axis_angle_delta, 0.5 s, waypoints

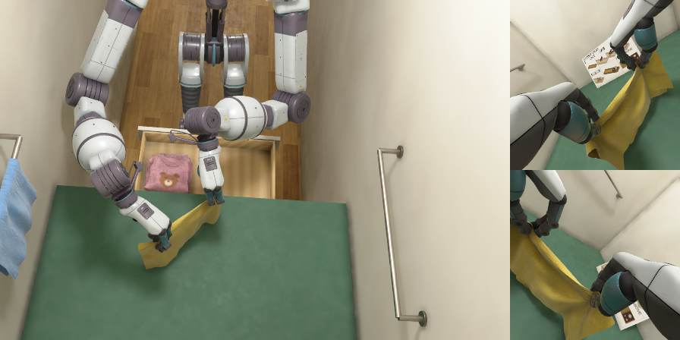R 757 -183 1000, 27 6 -96, 59 78 22, 0, tips 20 51 152, 29 67 155, 6 69 153. L 614 -20 998, 19 13 -97, -95 -21 -22, 0, tips 23 -54 152, 30 -75 154, 6 -67 154. Base. Camera 1227 -76 2385, -45 13 -88, 6 99 11

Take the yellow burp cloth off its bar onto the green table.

right position: 1.4 1.2 -3.5; rotation: -0.74 0.68 0.00 1.6; gripper: 0.0; thumb: 0.5 2.1 -0.9; index: 0.1 -1.8 -0.7; middle: 0.0 -0.4 -0.2
left position: 1.4 1.2 -3.5; rotation: -0.28 0.96 0.03 1.4; thumb: 0.0 -0.8 -0.3; index: 0.0 0.5 -0.2; middle: 0.0 0.4 -0.1
base: 0.0 0.0 0.0
